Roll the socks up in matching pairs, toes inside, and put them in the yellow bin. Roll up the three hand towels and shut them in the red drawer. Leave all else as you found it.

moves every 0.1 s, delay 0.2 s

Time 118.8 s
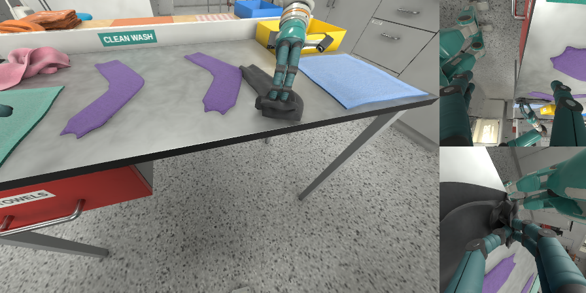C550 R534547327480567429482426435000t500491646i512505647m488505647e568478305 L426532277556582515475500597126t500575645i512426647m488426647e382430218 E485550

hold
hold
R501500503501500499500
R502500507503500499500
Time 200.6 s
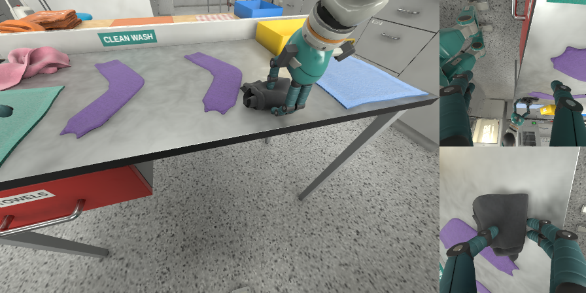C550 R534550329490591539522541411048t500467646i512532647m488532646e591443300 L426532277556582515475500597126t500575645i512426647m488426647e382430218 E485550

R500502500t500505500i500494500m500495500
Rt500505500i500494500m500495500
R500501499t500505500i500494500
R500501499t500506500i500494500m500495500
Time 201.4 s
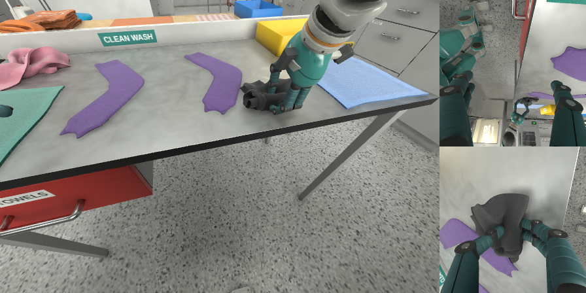C550 R534551328490591539522541411024t500478646i512518647m488521646e591444300 L426532277556582515475500597126t500575645i512426647m488426647e382430218 E485550

Rt500507499i500494499m500495500
R500501500t500507499i500494499m500495500
R500502501i500494500m500495500
R500502502t500501500i500494500m500494500
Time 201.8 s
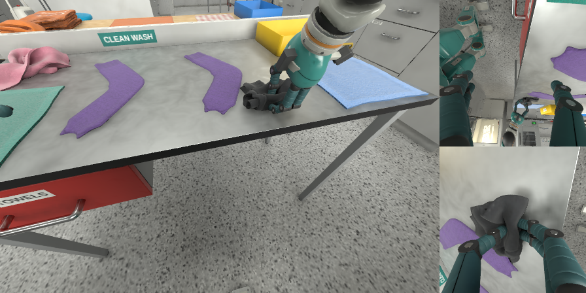C550 R534551328490591539522541411015t500483646i512513647m488517647e591445300 L426532277556582515475500597126t500575645i512426647m488426647e382430218 E485550

R500501502t500501499i500493499m500494499
R500501503i500492499m500493499
R499501503i500492499m500493499
Ri500492499
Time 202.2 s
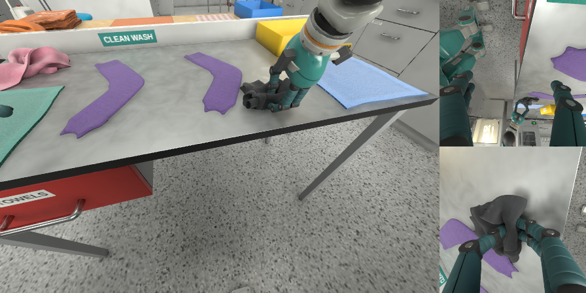C550 R534551329490591539522541411014t500481647i512511648m488514647e591445301 L426532277556582515475500597126t500575645i512426647m488426647e382430218 E485550

Ri500491499m500493500
Rt500504499i500492498m500493499
Rt500504499i500496498m500493499
Rm500491499
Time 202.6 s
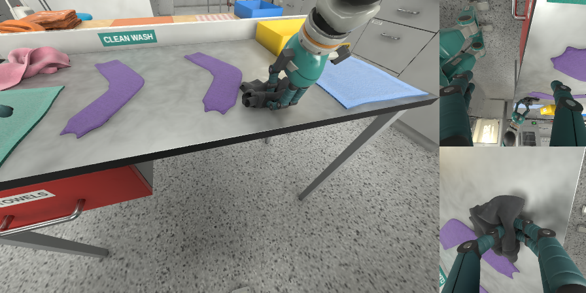C550 R533551329490591539522541411012t500479647i512507649m488510648e591445301 L426532277556582515475500597126t500575645i512426647m488426647e382430218 E485550

Rt500507497i500493497m500495498
R501498499498500500500t500512496i500489496m500493496
R502496497495500499500t500516494i500486494m500490494
R502493495491500497500
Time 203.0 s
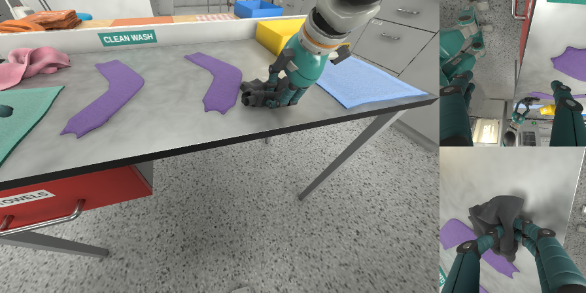C550 R533551329490591539523541411011t500478647i512506648m488506649e591445301 L426532277556582515475500597126t500575645i512426647m488426647e382430218 E485550

R501491494489500497500
R501490493488500497500e499490498
R502491492488500497500e502494498
R503492491489500497500
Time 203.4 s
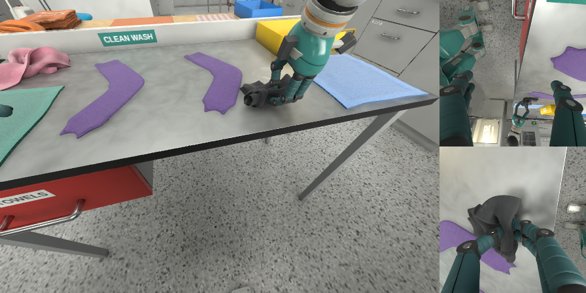C550 R534548327493596527523528407008t500479646i512504648m488506647e589439300 L426532277556582515475500597126t500575645i512426647m488426647e382430218 E485550

R502491491490499497500
R503491489491499498500
R503491488493499498500
R504491488493499498500
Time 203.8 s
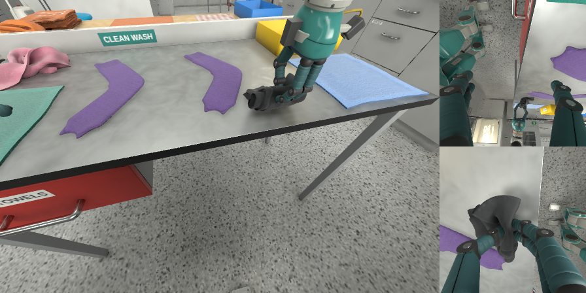C550 R535544323497599513525513404008t500480646i512504648m488506647e589436299 L426532277556582515475500597126t500575645i512426647m488426647e382430218 E485550

R504492489493499498500
R503493490494499498500
R502494492493499498500
R501495497491499497500
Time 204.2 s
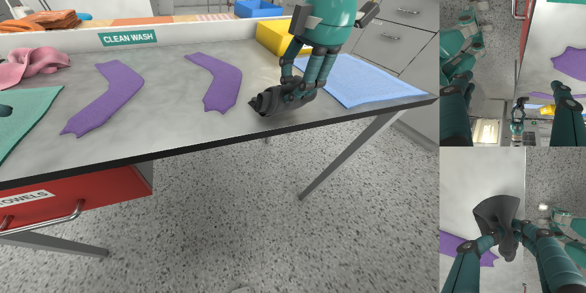C550 R537541318500600503526503404008t500480646i512504648m488506647e591435298 L426532277556582515475500597126t500575645i512426647m488426647e382430218 E485550

R499496503488498497500
R497497509486498496500
R495498513485498495500
R494499514487498496500e477513510
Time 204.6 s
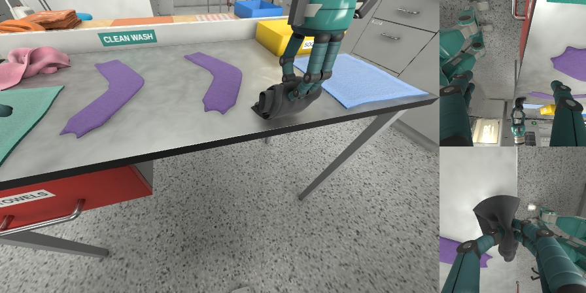C550 R537538317504599487529486405008t500480646i512504648m488506647e590436299 L426532277556582515475500597126t500575645i512426647m488426647e382430218 E485550

R494500513491499498500e480511507
R495501512495500499500
R496504511
R497506511
